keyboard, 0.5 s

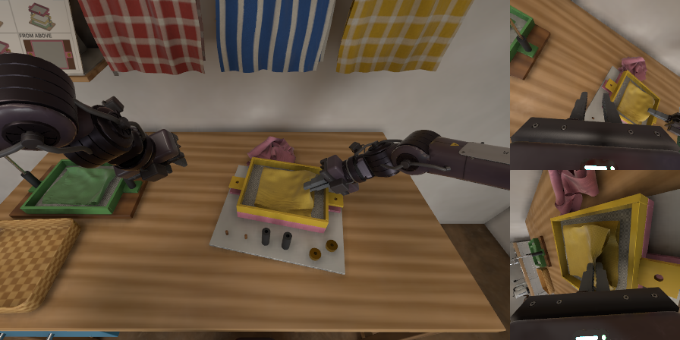R 158 512 407, -67 72 18, 71 70 -12, 4. L -180 360 349, 15 82 55, 91 -33 25, 27. Base. Head 0 47. Camera 594, 0 73 68, 100 0 0

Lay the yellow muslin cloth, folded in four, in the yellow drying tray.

R> d2 f8 s1 x4
